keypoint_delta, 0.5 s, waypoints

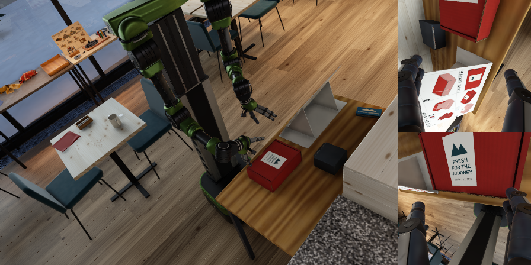R -55 1113 974, 39 87 30, -65 49 -58, 126, tips 0 -76 146, 12 72 148, -12 71 148. L 28 1075 1148, 53 79 -31, -57 61 55, 126, tips 0 75 145, 12 -74 147, -12 -74 147. Base. Camera 2102, -21 66 72, 95 30 0

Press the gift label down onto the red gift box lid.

R410450492499505498497500497t500500499i500502500m500504499 L500500500t500500500i500501500m500500500 B500500500
